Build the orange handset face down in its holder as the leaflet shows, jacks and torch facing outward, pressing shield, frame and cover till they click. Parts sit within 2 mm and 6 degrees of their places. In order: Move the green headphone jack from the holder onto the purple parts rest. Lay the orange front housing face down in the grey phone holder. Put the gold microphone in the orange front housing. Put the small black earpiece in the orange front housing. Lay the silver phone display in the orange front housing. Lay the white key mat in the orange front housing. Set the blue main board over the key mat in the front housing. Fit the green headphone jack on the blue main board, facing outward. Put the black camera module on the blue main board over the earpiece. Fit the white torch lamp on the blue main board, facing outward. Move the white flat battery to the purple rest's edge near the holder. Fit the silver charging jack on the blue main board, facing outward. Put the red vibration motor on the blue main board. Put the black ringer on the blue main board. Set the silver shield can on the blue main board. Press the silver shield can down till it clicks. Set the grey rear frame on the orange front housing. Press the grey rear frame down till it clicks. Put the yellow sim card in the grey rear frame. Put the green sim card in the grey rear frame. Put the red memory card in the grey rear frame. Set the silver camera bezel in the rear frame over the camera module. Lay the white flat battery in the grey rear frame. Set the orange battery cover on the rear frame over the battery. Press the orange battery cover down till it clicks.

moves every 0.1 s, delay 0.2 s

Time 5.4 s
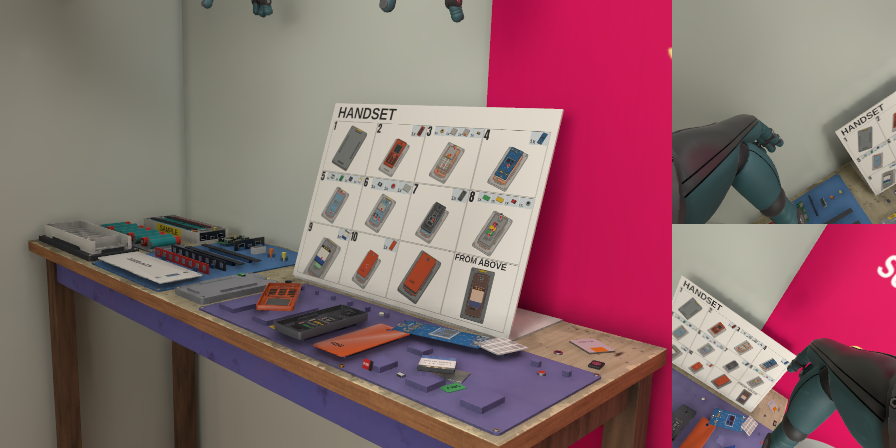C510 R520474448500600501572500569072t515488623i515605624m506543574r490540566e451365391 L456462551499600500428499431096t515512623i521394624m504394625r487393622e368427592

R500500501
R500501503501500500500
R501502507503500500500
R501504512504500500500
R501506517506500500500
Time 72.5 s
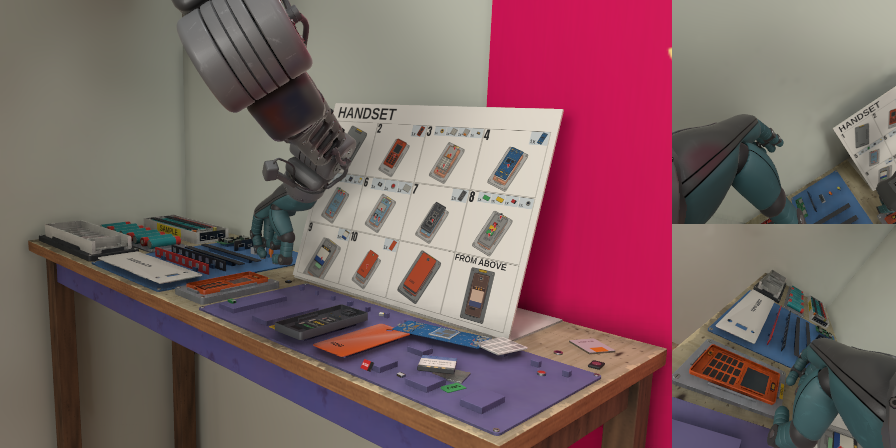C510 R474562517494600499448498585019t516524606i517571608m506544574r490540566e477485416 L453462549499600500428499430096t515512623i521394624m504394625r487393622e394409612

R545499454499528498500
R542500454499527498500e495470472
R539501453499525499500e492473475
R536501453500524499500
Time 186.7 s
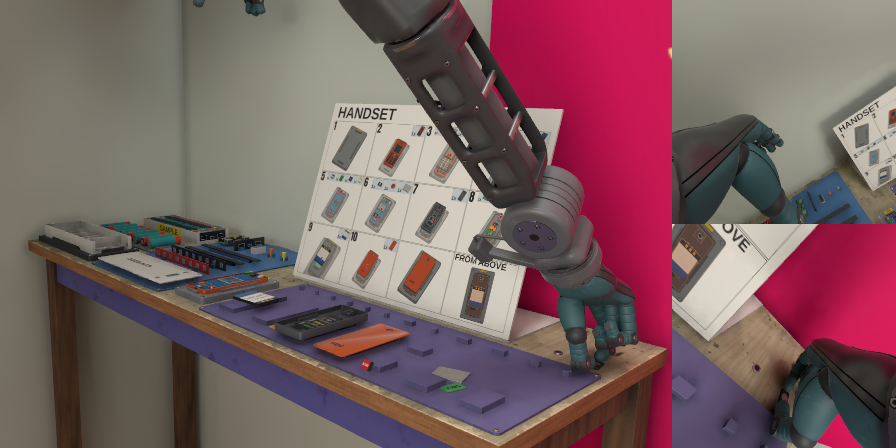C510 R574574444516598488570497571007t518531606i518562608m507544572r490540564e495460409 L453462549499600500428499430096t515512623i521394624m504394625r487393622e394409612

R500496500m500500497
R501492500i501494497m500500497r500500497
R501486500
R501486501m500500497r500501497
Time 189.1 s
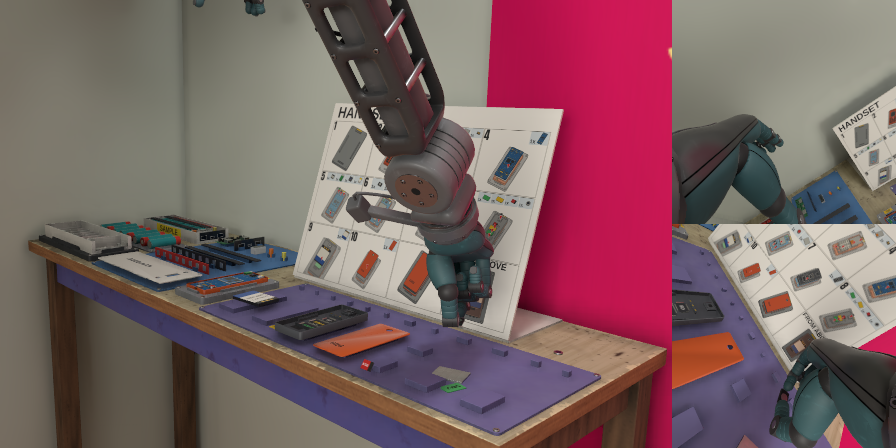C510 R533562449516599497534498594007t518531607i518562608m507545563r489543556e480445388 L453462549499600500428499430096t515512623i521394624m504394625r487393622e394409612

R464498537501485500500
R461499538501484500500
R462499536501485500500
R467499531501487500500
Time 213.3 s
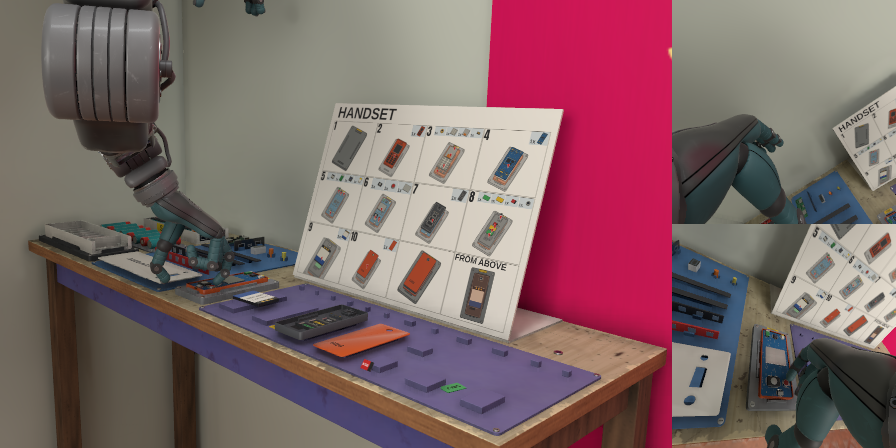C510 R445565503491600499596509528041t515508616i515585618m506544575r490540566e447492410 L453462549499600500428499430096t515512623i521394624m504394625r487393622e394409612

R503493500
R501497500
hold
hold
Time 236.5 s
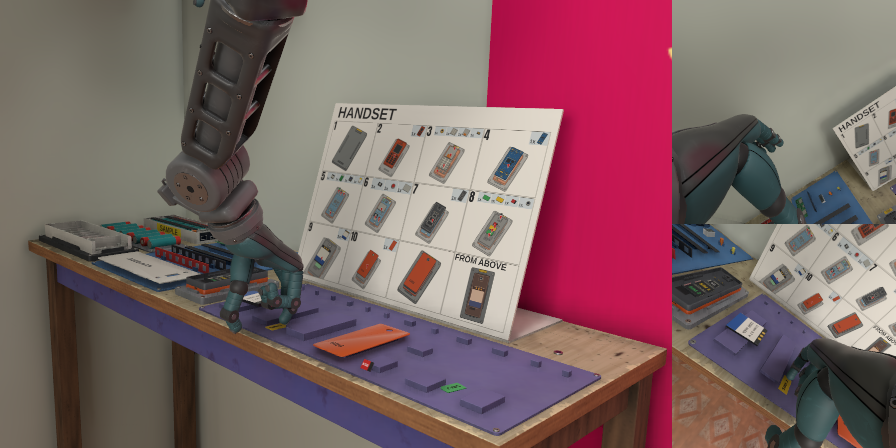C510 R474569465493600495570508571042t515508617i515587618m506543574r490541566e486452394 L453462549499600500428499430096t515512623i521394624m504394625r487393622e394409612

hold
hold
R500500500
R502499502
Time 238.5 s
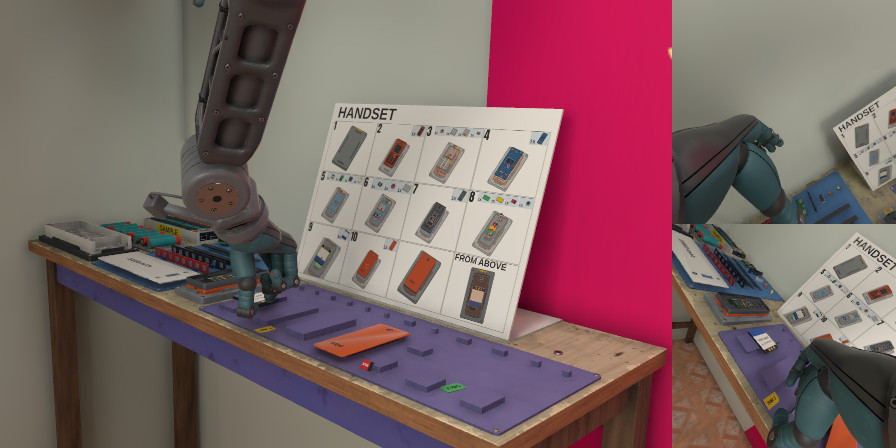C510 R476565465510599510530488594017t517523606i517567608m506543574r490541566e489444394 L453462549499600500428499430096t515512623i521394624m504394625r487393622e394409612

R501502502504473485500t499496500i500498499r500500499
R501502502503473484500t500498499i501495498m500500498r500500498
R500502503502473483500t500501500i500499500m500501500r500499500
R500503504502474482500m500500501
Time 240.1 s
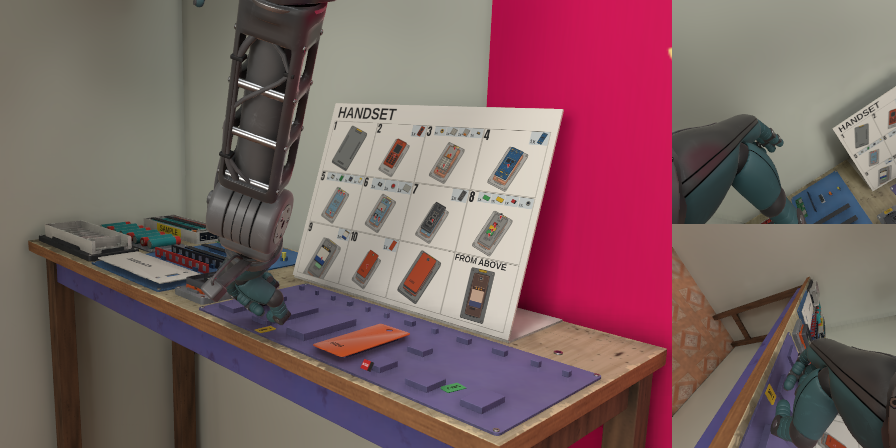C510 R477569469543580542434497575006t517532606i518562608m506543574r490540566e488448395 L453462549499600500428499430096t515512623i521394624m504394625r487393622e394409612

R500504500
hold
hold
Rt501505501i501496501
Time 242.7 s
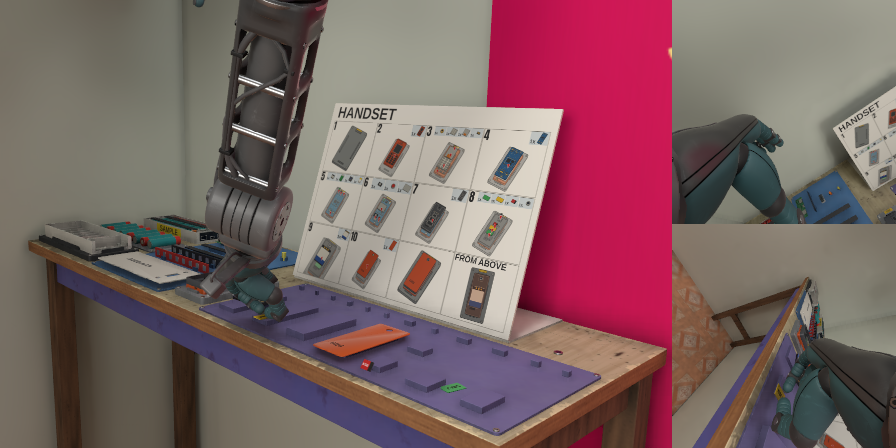C510 R477567470543580542434496575002t517534606i518559607m506544567r490542559e488448395 L453462549499600500428499430096t515512623i521394624m504394625r487393622e394409612

R492489519498516506500
R488489524498521508500
R489492524498522507500
R488493525498523506500e478520493
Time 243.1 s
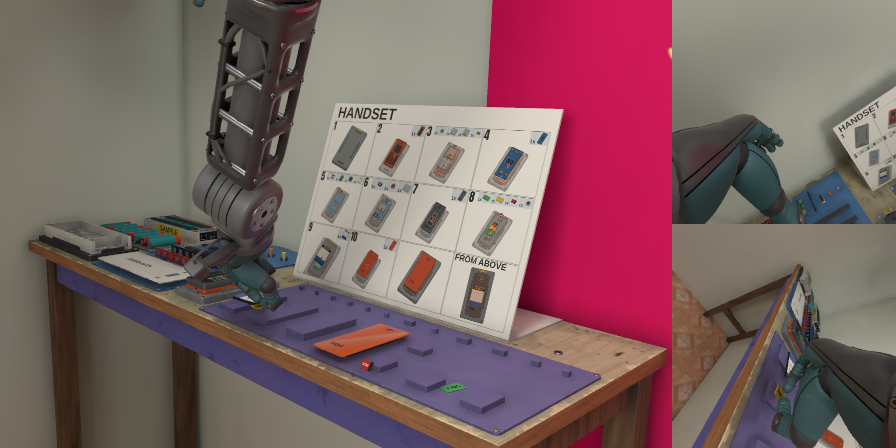C510 R475564474544583534446494584002t517534606i518559607m506544567r490542559e487448394 L453462549499600500428499430096t515512623i521394624m504394625r487393622e394409612

R488495528497525505500e473528495
R487496529497527505500
R487497530497528503500
R486498530497529501500i500498500m500500501r500499501
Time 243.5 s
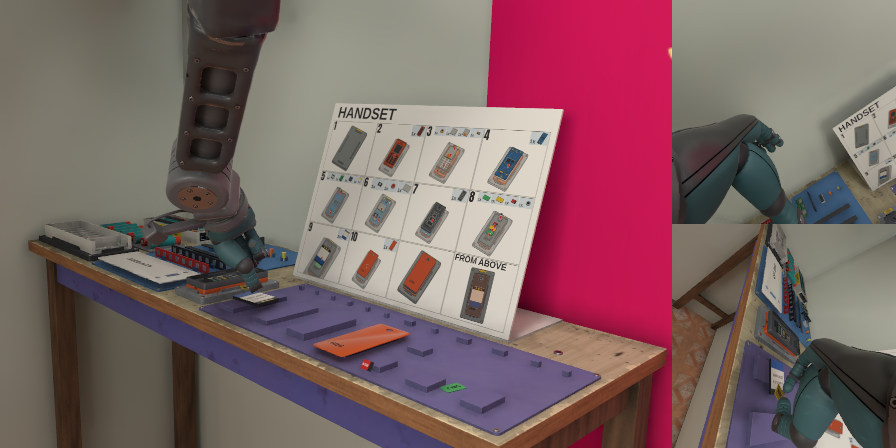C510 R471562484545588515478494597002t517534606i518558607m506544567r490542559e479456392 L453462549499600500428499430096t515512623i521394624m504394625r487393622e394409612

R485499531496529500500t500501500i500498500
R485500531496528498500t500503501i500496501m500500507r500499506
R487501531497528496500t500503501i500496501r500499506
R487502531497528494500t500503501i501496501m500500505
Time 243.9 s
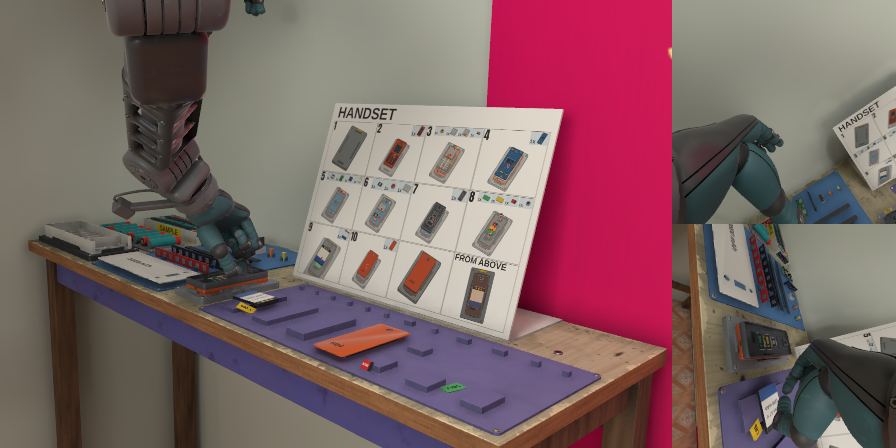C510 R465561496545589492519499598000t518536605i519556607m506544568r490541560e464474395 L453462549499600500428499430096t515512623i521394624m504394625r487393622e394409612

R486503531497528493500t500503501
R488504526497523493500t500504500
Rt500500499i500498499
Rt500502498i500495497m500500499r500500499
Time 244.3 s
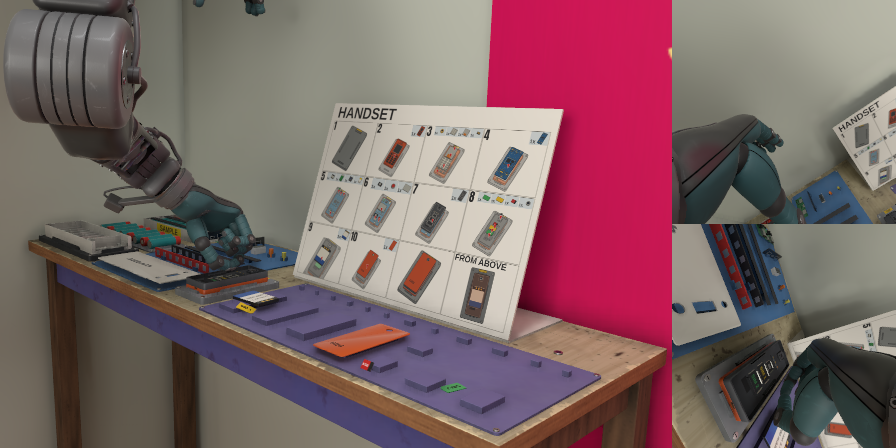C510 R460562507544585470556499583000t518540607i520552609m507544574r490540566e439494411 L453462549499600500428499430096t515512623i521394624m504394625r487393622e394409612

R502500498i500496497m500500497r500500497
R500500501500500500500
Ri500498499m500500497r500500497
Rm500500497r500501498
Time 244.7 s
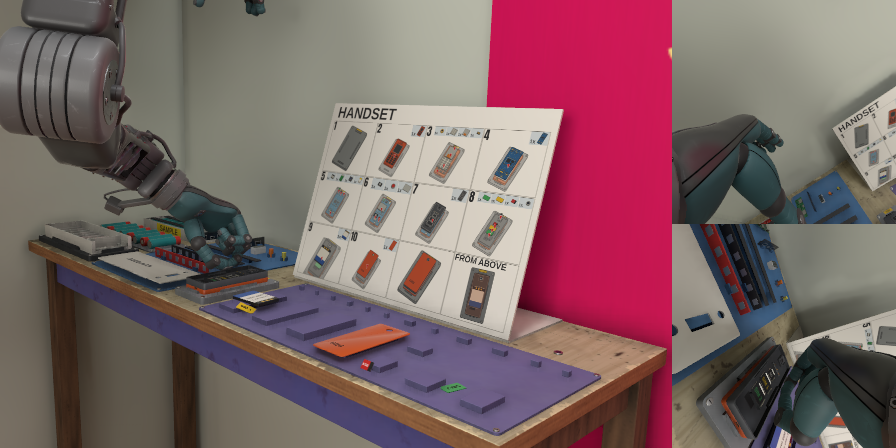C510 R459562509545583467561499579000t517540606i519551608m507544572r490540564e433497418 L453462549499600500428499430096t515512623i521394624m504394625r487393622e394409612

Rr500501498
R501499499501500501500t500499502i500501501m500500499r500500499
R503496496503500503500t499487508i498515507m500500502r500500502
R506495494505501505500t497475510i496527508m500499504r500499504
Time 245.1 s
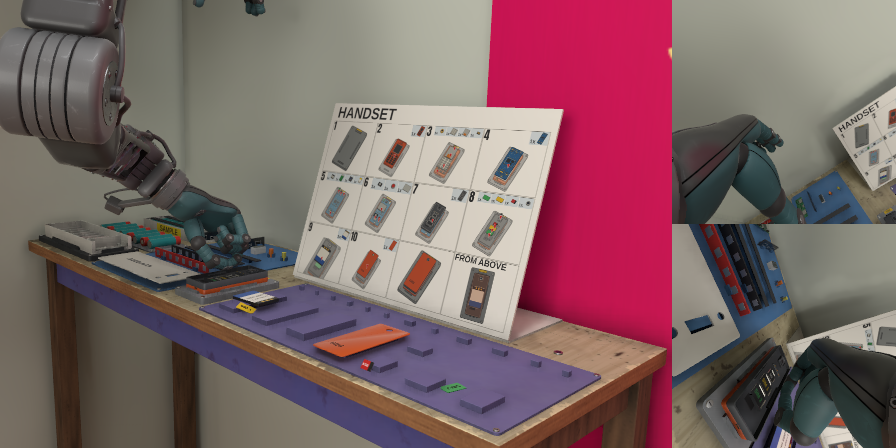C510 R459562509545583467561499579000t517540606i519551608m507544569r490541561e433497418 L453462549499600500428499430096t515512623i521394624m504394625r487393622e394409612

R508496492506501505500t496473508i497529507m499500505r500500504
R508497493507500506500t498482503i498520503
R507498492507500506500t499490501
R508498492507501506500
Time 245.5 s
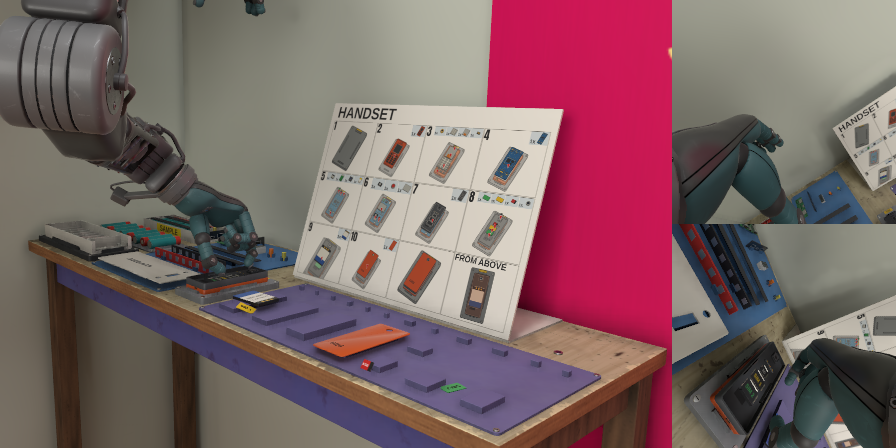C510 R461561507539588473562497579032t514514617i516579617m506543573r490540565e436495413 L453462549499600500428499430096t515512623i521394624m504394625r487393622e394409612

R507499492507501506500
R508499492507501506500t501500500
R508500492506501506500
R508500493506501506500
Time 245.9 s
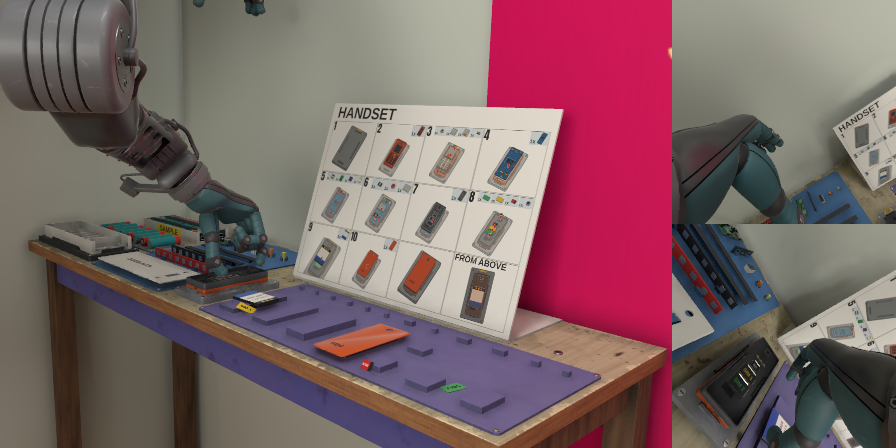C510 R464560504530593482562495578041t514508617i515585617m506544574r490541566e440491407 L453462549499600500428499430096t515512623i521394624m504394625r487393622e394409612

R508500493507500506500
R508500491507500506500
R508500491507501506500
R507502492507501506500
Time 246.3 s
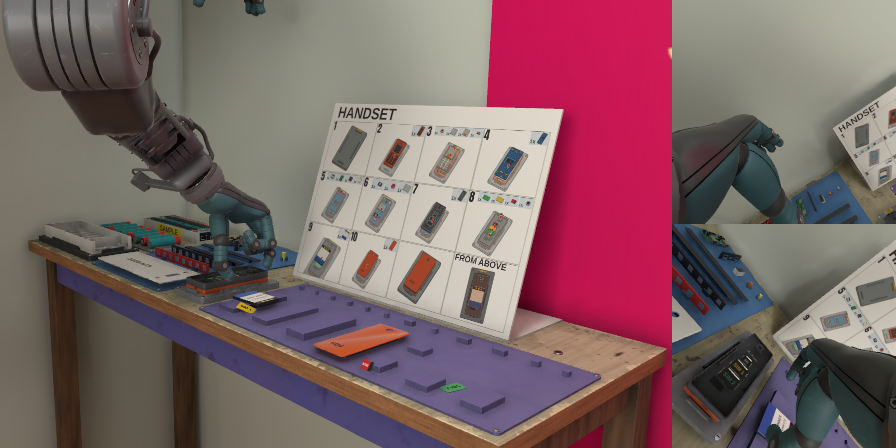C510 R467561502522597490563493577040t515509617i515585617m506544574r490541566e445486401 L453462549499600500428499430096t515512623i521394624m504394625r487393622e394409612

R508502493506501506500
R508503492506501506500e515487491
R508503492507501506500e514486491
R508504493506500505500e510488492
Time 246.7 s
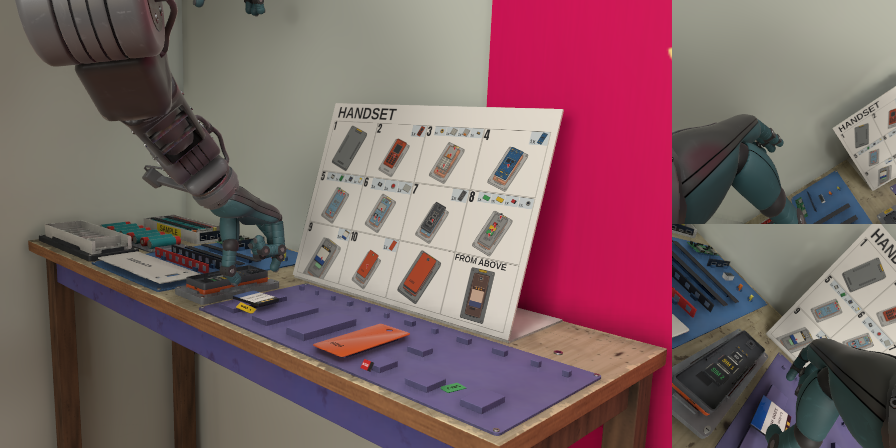C510 R470561499513599499565492576040t515509617i515585617m506544574r490541566e450480396 L453462549499600500428499430096t515512623i521394624m504394625r487393622e394409612

R506504494504500505500
R503503497503500503500
hold
hold
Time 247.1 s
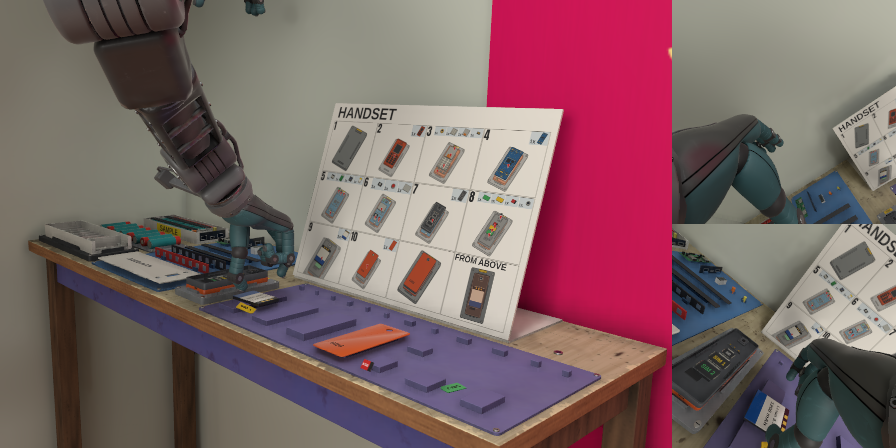C510 R472563496505600506566492575040t515509617i515585617m506544574r490541566e454475393 L453462549499600500428499430096t515512623i521394624m504394625r487393622e394409612

R500500500
hold
R499503501
R496507504
R496509505
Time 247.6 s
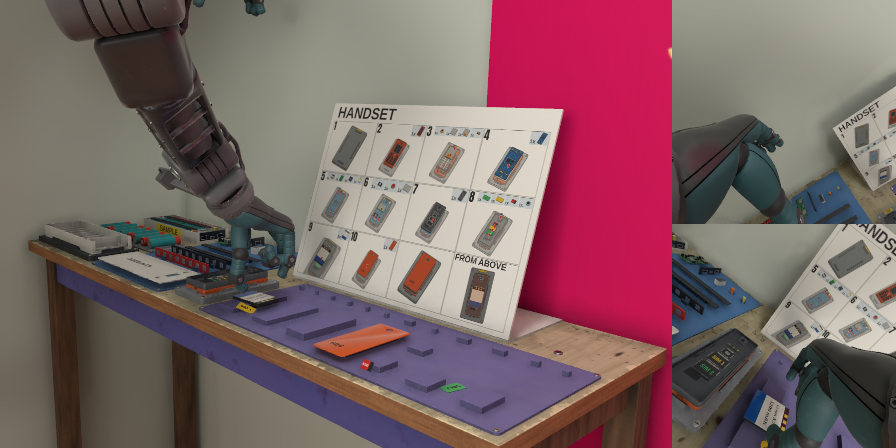C510 R472563496505600508566491575040t515509617i515585617m506544574r490541566e455475393 L453462549499600500428499430096t515512623i521394624m504394625r487393622e394409612

R497508503
R501505502
R504502504
R506500507
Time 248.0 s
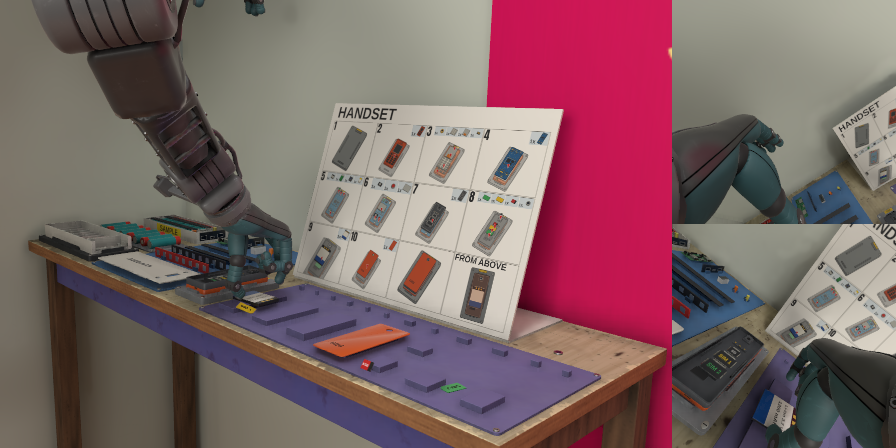C510 R471566498505600507566491575040t515509617i515585617m506544574r490541566e452477394 L453462549499600500428499430096t515512623i521394624m504394625r487393622e394409612

R507500508
R507500508
R508500508
R507500507
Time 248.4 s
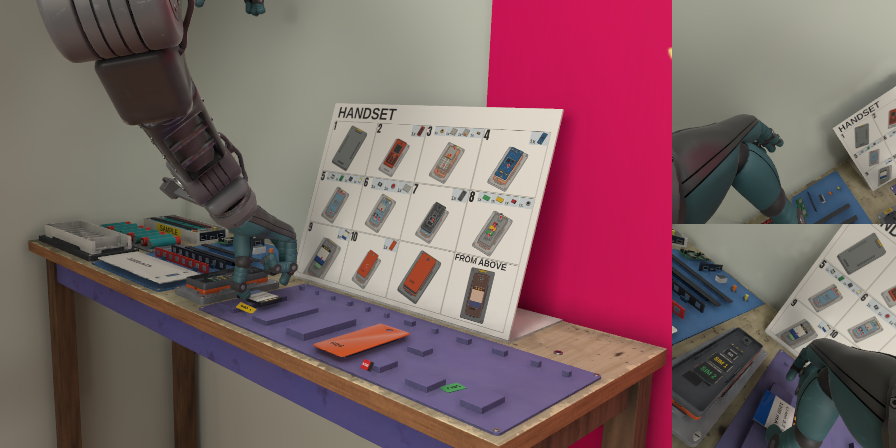C510 R473567500505600507566491575041t515509617i515585617m506544574r490541566e454479396 L453462549499600500428499430096t515512623i521394624m504394625r487393622e394409612

R505500505
R503500503
R501500502
R499499500
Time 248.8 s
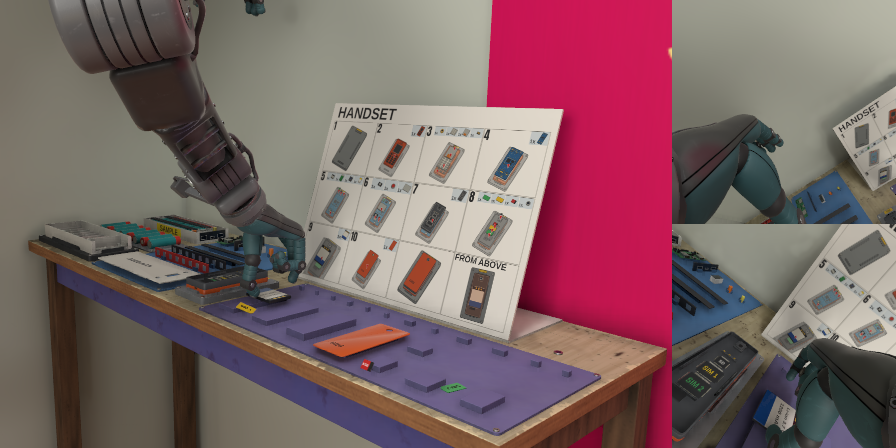C510 R476567503505600507566491575041t515509617i515585617m506544574r490541566e455481398 L453462549499600500428499430096t515512623i521394624m504394625r487393622e394409612

R498497498
R495493492499499500500
R492491484498497501500
R491492475496493503500e519475485
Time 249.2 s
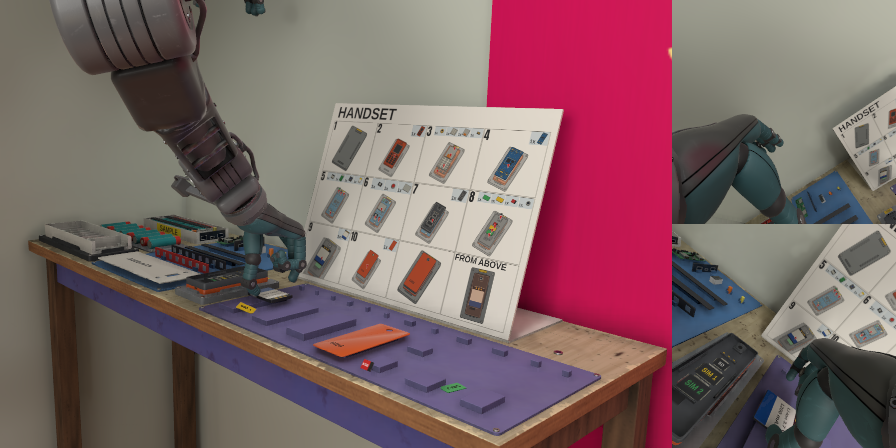C510 R476566503505600507566491575041t515509617i515585617m506544574r490541566e455481398 L453462549499600500428499430096t515512623i521394624m504394625r487393622e394409612

R492497470494489504500e531469486
R494500467492487505500
R493501467492486506500
R491502471494489505500
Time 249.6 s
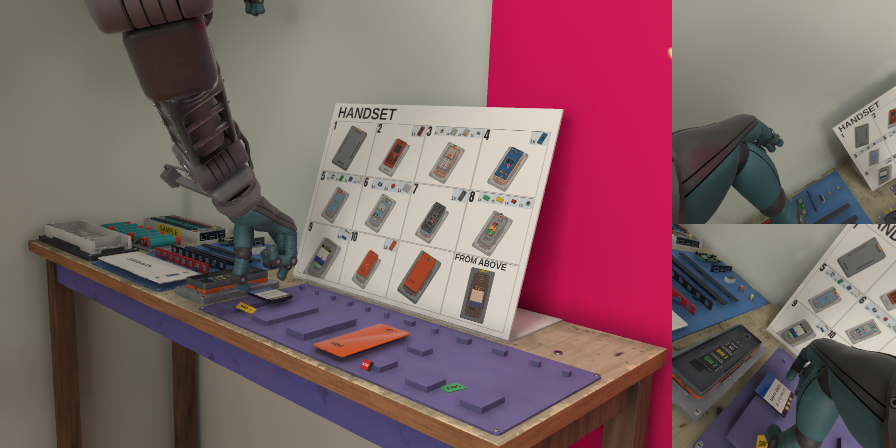C510 R472563494502600502559497581041t515509617i515585617m506544574r490541566e462471393 L453462549499600500428499430096t515512623i521394624m504394625r487393622e394409612

R489502476496493503500
R489502485
hold
hold
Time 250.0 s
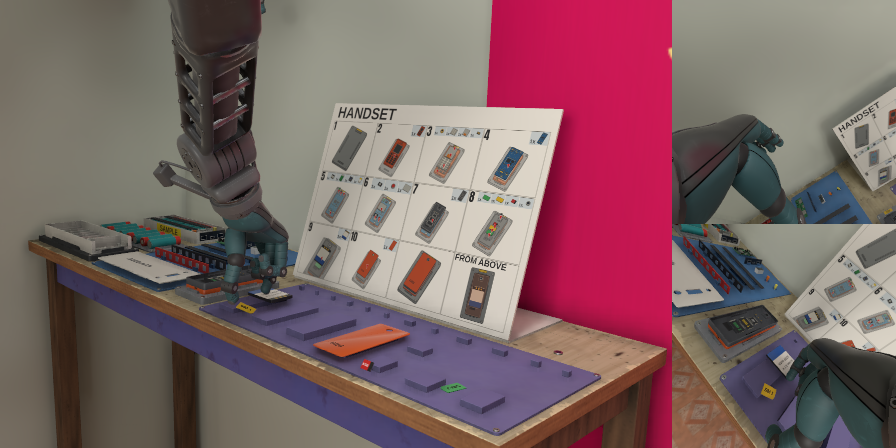C510 R468564481496600493545508589041t515509617i515585617m506544574r490541566e472460390 L453462549499600500428499430096t515512623i521394624m504394625r487393622e394409612

hold
hold
R498505501
R496509503
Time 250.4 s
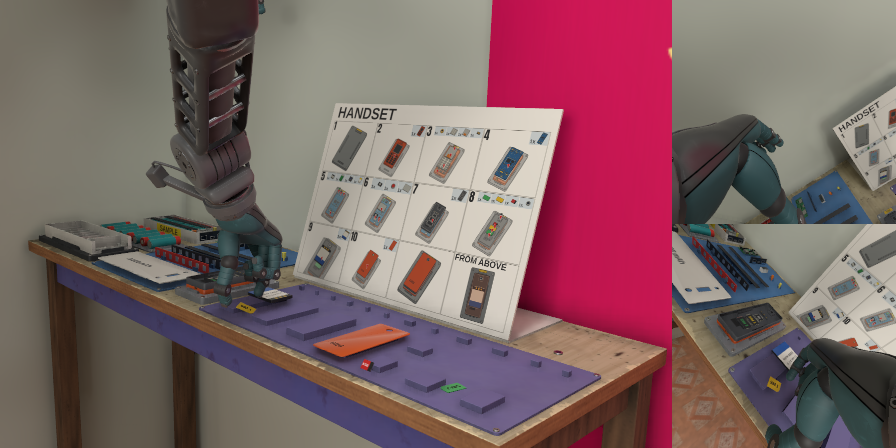C510 R467564480496600493545509589041t515509617i515585617m506544574r490541566e472459390 L453462549499600500428499430096t515512623i521394624m504394625r487393622e394409612

R496509503
R499507501
R499504498
R498502496500500501500
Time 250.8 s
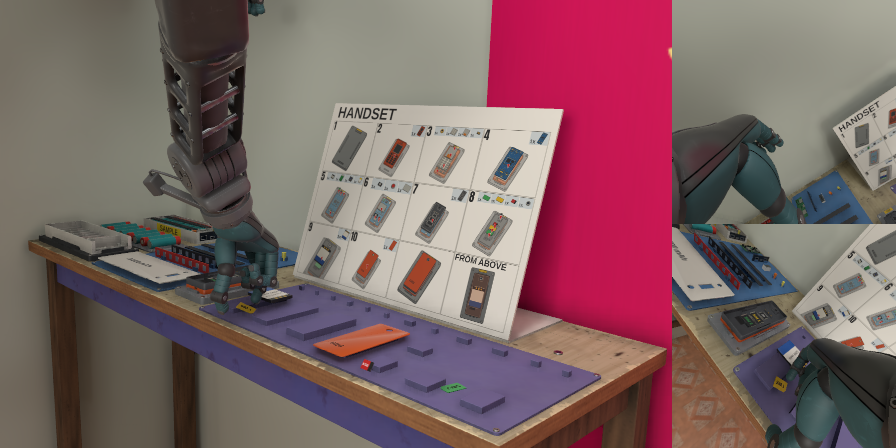C510 R466567480496600492545509589041t515509617i515585617m506544574r490541566e470462390 L453462549499600500428499430096t515512623i521394624m504394625r487393622e394409612

R497501495500502501500
R497501494500505500500
R495502494500507500500
R495503494500508500500
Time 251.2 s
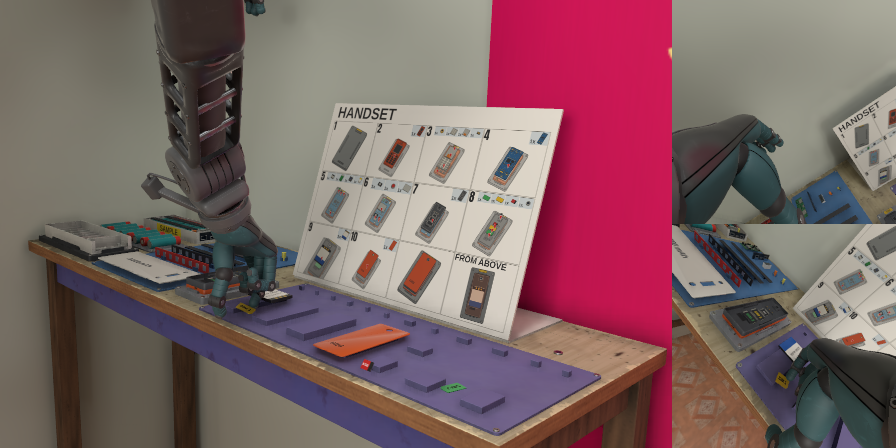C510 R465568479495600493546509588041t515509617i515585617m506544574r490541566e469462390 L453462549499600500428499430096t515512623i521394624m504394625r487393622e394409612

R496503495500509500500
R495503494500509500500
R493502493500509500500i500498501
R493502493499509500500
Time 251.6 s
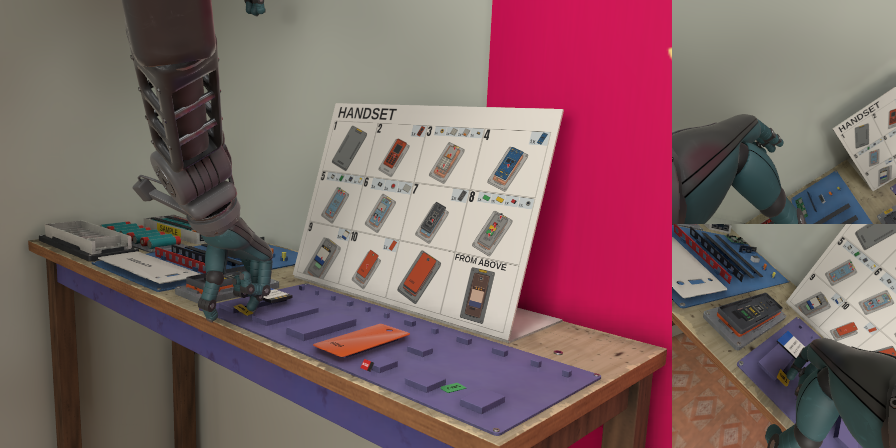C510 R464569477494600494557508582042t515509617i515587617m506544574r490541566e463463388 L453462549499600500428499430096t515512623i521394624m504394625r487393622e394409612

R495501496499506500500i500497501e492502499
R498501498
R501501499
R502500502i500496500
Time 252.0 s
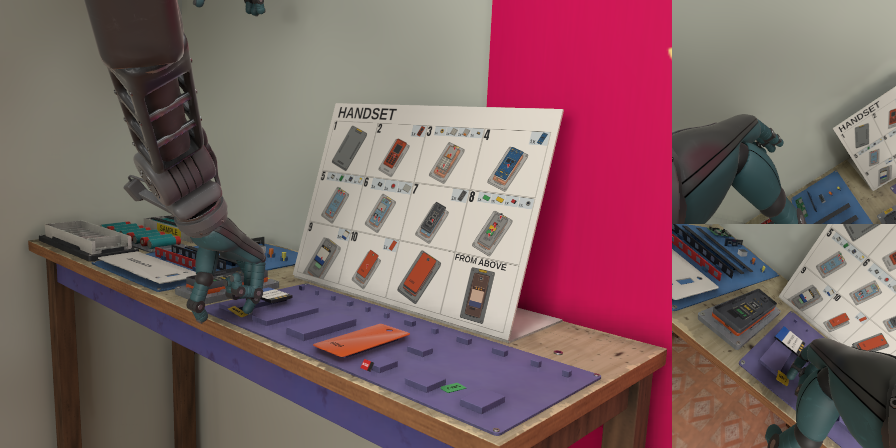C510 R462569476494600495565508576042t515509617i515587618m506544574r490541566e457464386 L453462549499600500428499430096t515512623i521394624m504394625r487393622e394409612

R503497503499502500500
R504494503500504500500
R505491501500505500500i500501500
R505491498500504500500i500502500
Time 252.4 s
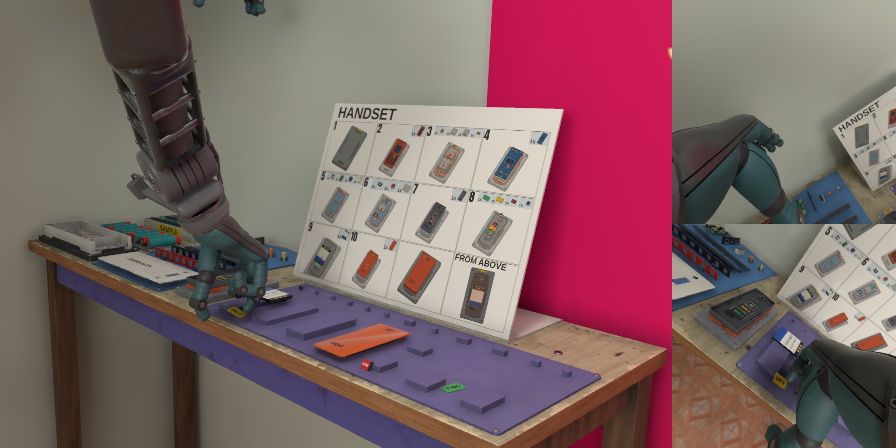C510 R463568476494600494566509575040t515509617i515583618m506544574r490541566e458464387 L453462549499600500428499430096t515512623i521394624m504394625r487393622e394409612

R504494498500503500500
hold
hold
hold
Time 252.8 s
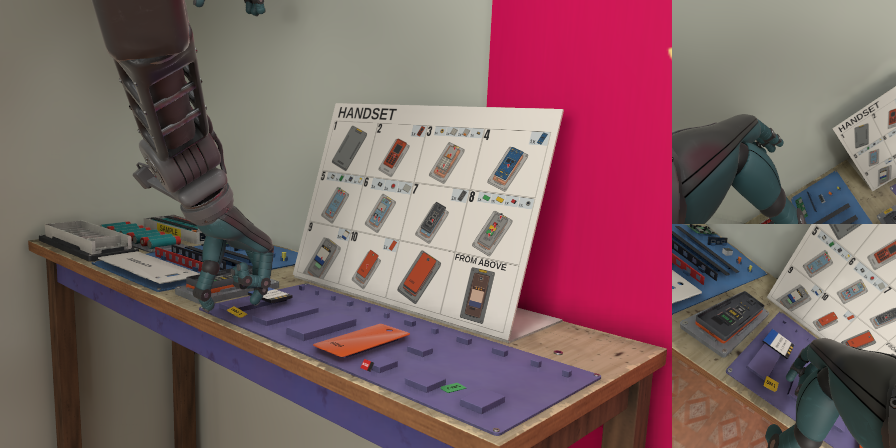C510 R464565476493600495570509571040t515509617i515585618m506544574r490541566e458463386 L453462549499600500428499430096t515512623i521394624m504394625r487393622e394409612

R495497504496501504500
R490495508492501508500
R489494511490501510500
R488495509490501511500
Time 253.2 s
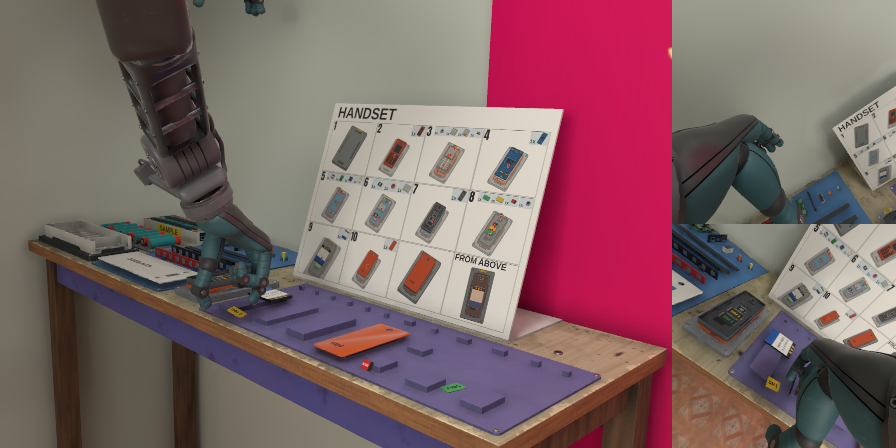C510 R463565477489599491570514570041t515509617i515585618m506544574r490541566e458463386 L453462548499600500428499430096t515512623i521394624m504394625r487393622e394409612

R487496509490501511500
R488498509490501510500
R492501506493501507500
R497503502
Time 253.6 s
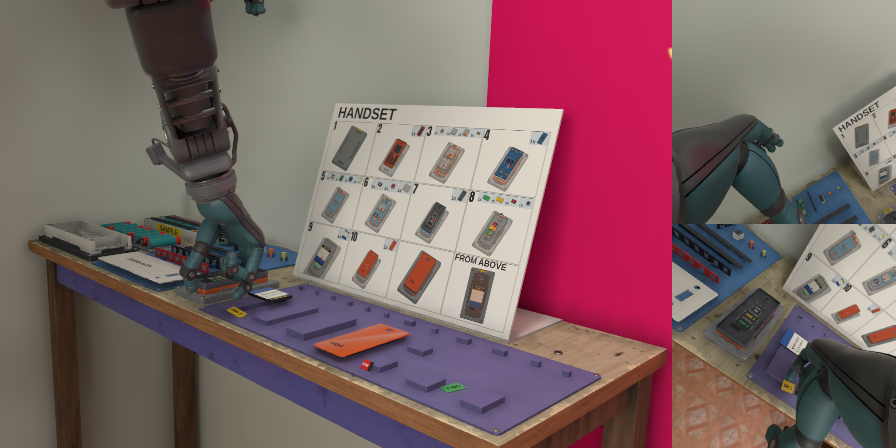C510 R457563480475594477568534566041t515509617i515585618m506544574r490541566e463469391 L453462549499600500428499430096t515512623i521394624m504394625r487393622e394409612

R500505499
R501506500
R502504499
R503502498
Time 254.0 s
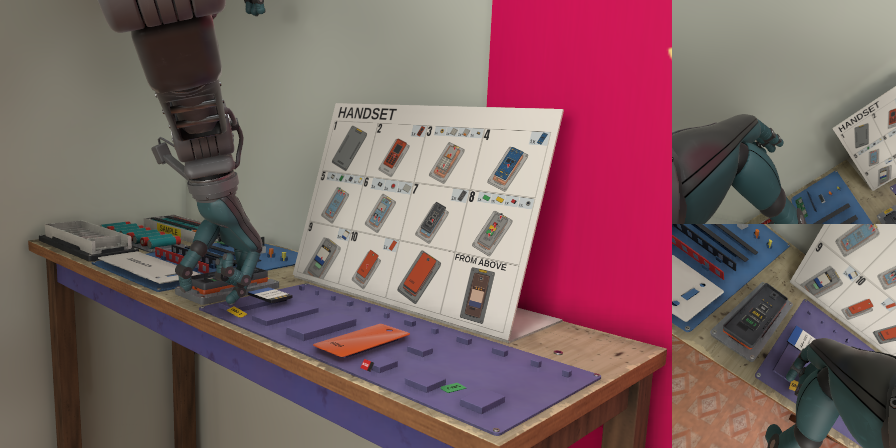C510 R456564480471592473566540563041t515509617i515585618m506544574r490541566e462473394 L453462549499600500428499430096t515512623i521394624m504394625r487393622e394409612

R504501496i500501500
R505501496
R505501496
R506501496i499502500
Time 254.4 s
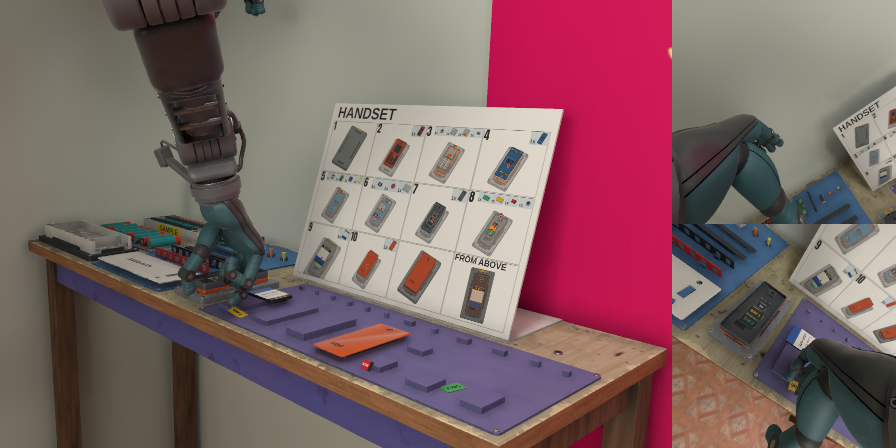C510 R457565480471592474566539564040t515509617i515584618m506544574r490541566e463472394 L453462549499600500428499430096t515512623i521394624m504394625r487393622e394409612

R506499496501500498500i499503500
R507497496503500496500
R506496496507500492500
R506497496510500490500i500499500
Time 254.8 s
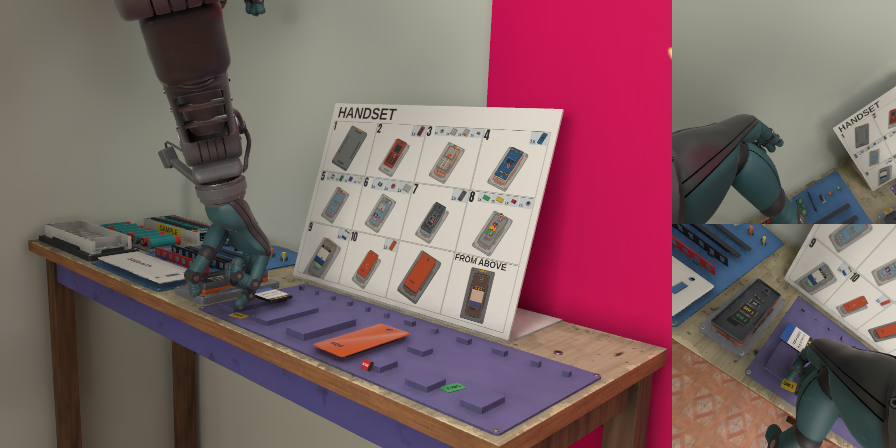C510 R459564478473593475567537564041t515509617i515585618m506544574r490541566e464470393 L453462549499600500428499430096t515512623i521394624m504394625r487393622e394409612

R504498496508500492500
hold
hold
hold
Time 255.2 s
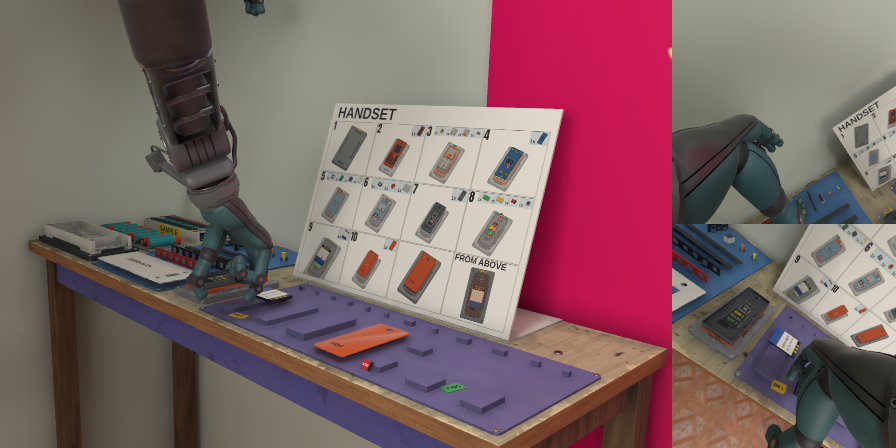C510 R462563477483597485570522567041t515509617i515585618m506544574r490541566e462465388 L453462549499600500428499430096t515512623i521394624m504394625r487393622e394409612

R501499501497497492500t500502497i501495493e494507502
R503499503495494483500t502512490i502488490
R503501505493492477500t502511490i502489491
R504504504491491474500t501509493i501491496
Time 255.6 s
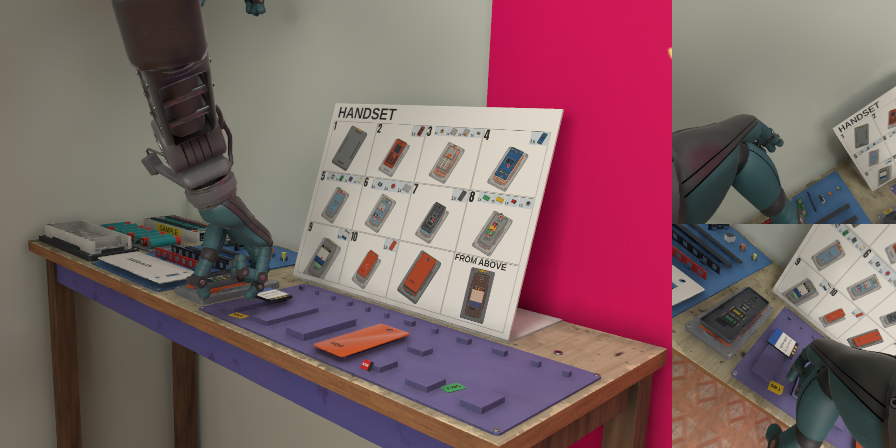C510 R463563477491598482570519569037t515510615i515581614m506544574r490541566e461466389 L453462548499600500428499430096t515512623i521394624m504394625r487393622e394409612

R505506504489490473500t500506497i501489499
R505508504489490473500t501510499i501490500
R504509504491492478500i501495500
R503509503493494483500t501506500i500497500
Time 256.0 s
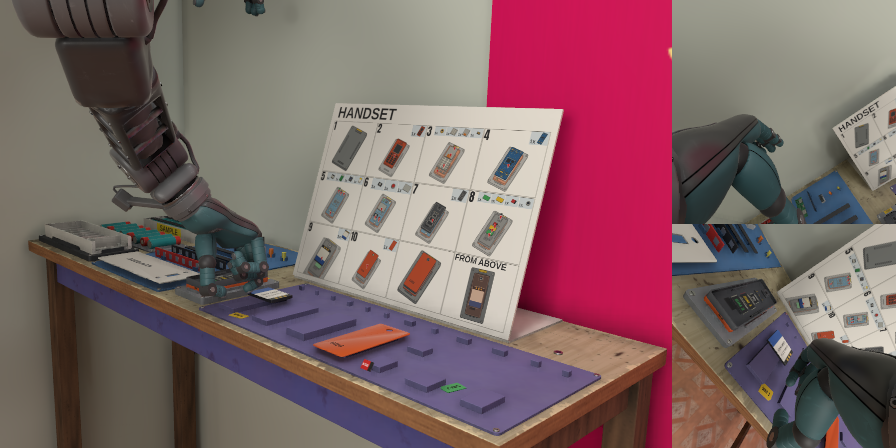C510 R467565479529591471565503576018t516523606i517567608m506544574r490541566e450476392 L453462549499600500428499430096t515512623i521394624m504394625r487393622e394409612

R503505502496497490500t499496500i500498499
Rt500498499i501495498m501500497r500500498
Rt500501500i500499500m501500500r500500501
Rm500500501
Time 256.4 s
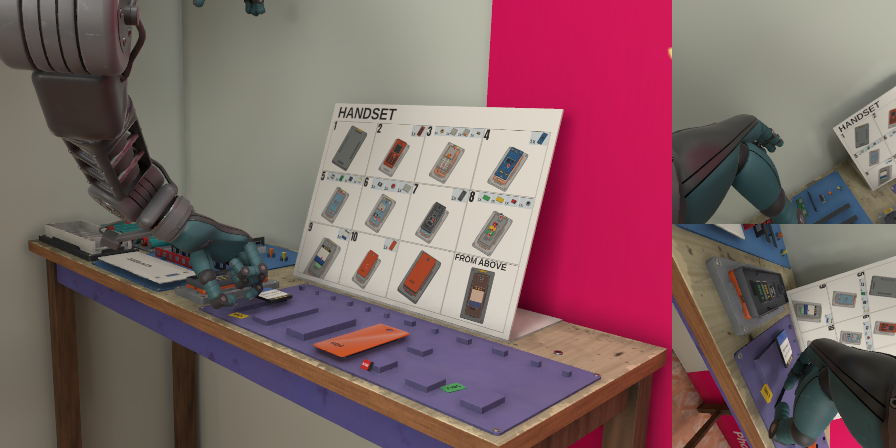C510 R469567480550580467560496580011t517527606i518563608m506544574r490541566e443482397 L453462549499600500428499430096t515512623i521394624m504394625r487393622e394409612

Rt500504501r500500501
Rt500501499i500498499
Rt501503498i501495498m500500497r500500497
Rt500501499i500499499m501500500r500499500
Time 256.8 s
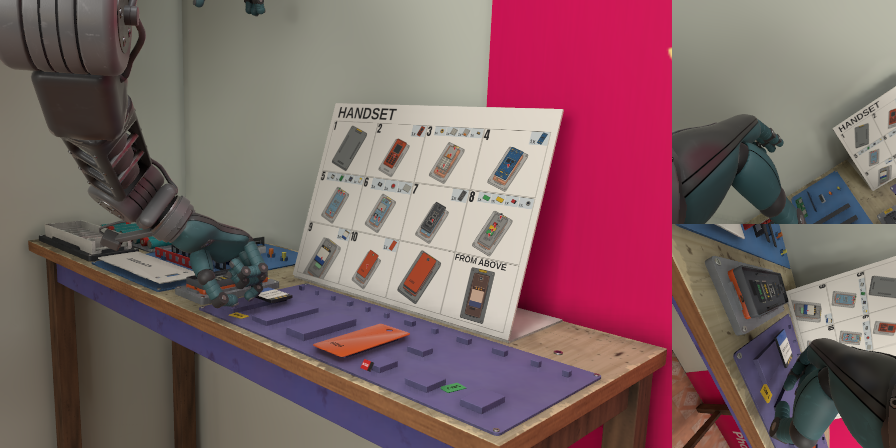C510 R469567480550580467560496580007t517531607i518562608m506544574r490541566e443482397 L453462549499600500428499430096t515512623i521394624m504394625r487393622e394409612

Rt500501501i500502501m500500501r500500501
hold
hold
R500508500e503503503
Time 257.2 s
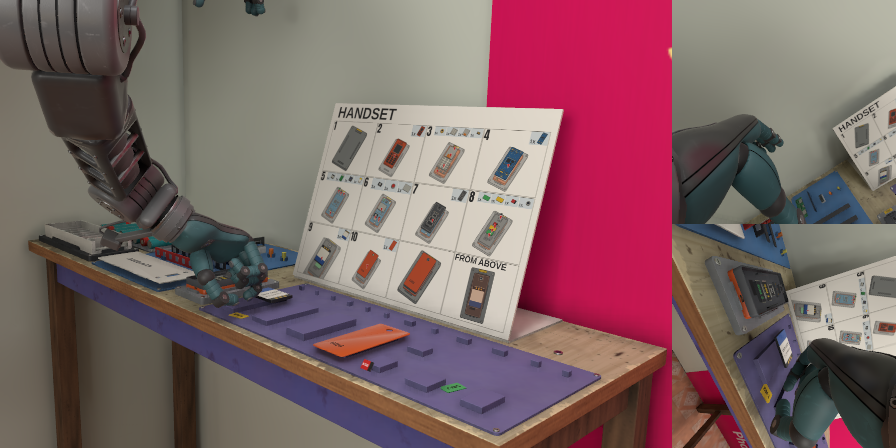C510 R469567480549580467560496580005t518532606i518561607m507543574r490540566e443482397 L453462549499600500428499430096t515512623i521394624m504394625r487393622e394409612

R500514500
R500513500
R499508500
R500504499
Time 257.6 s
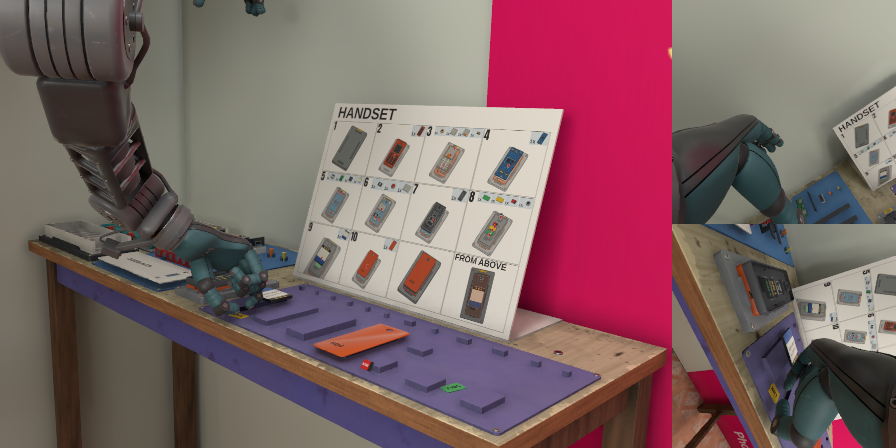C510 R469571480550580467560496580005t517532607i518562608m506543574r490541566e444483399 L453462549499600500428499430096t515512623i521394624m504394625r487393622e394409612

hold
Rt501499500
hold
R500502500t501504501i500495501
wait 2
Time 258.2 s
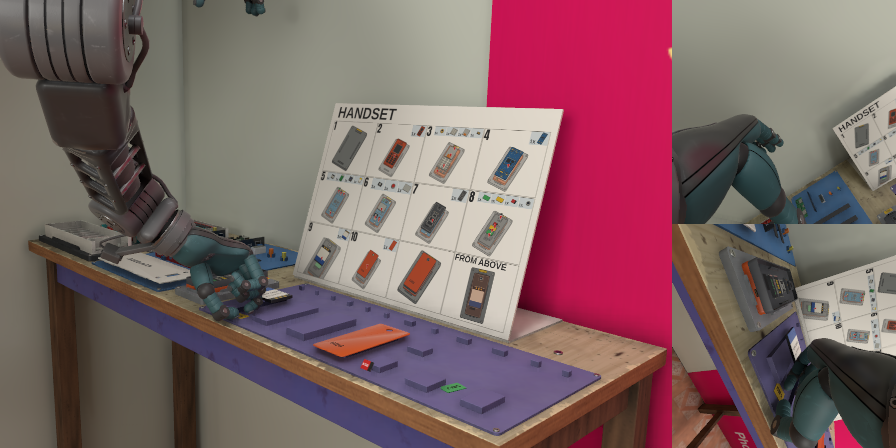C510 R469572480550581467560496580006t517532606i518562607m506543574r490541566e444484399 L453462549499600500428499430096t515512623i521394624m504394625r487393622e394409612

Ri501494500
Rt500502500
Rt500498499i500498499
Rt501501498i501497498m500500499r500500499
Rt501503497i501495497m500500497r500500497
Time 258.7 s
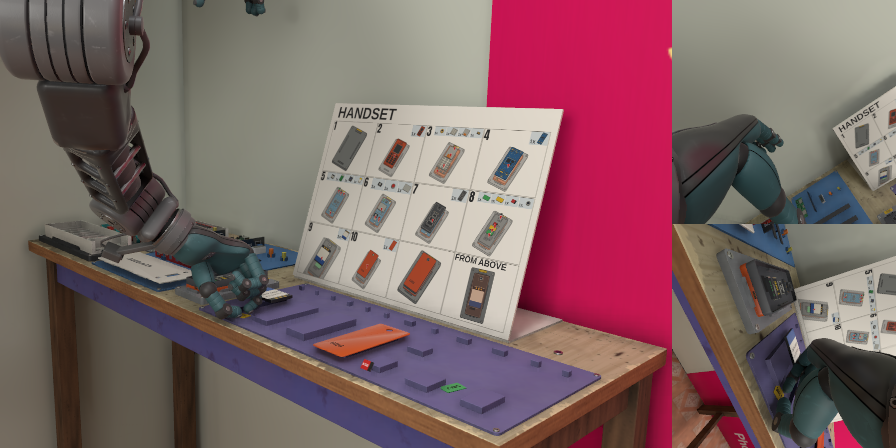C510 R469571481550581468560496580001t517535607i518559609m506543574r490541566e443484399 L453462549499600500428499430096t515512623i521394624m504394625r487393622e394409612

hold
Rm500500497r500500497
Rm500500497r500500497
Ri501494498m500500497
